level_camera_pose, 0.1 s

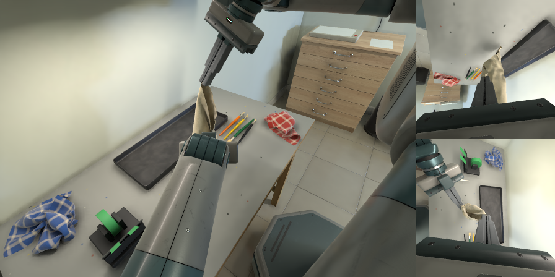R -17 240 494, -47 88 6, -60 -37 71, 1. L -10 422 421, 3 66 75, -100 -1 5, 2. Base. Camera 1378, -3 67 74, 100 5 0
R496560374453588506440463571001 L498605355503566575400499505002 B500500500

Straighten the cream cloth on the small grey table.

R497560374458591504450473582000 L496603353506569572400499510000
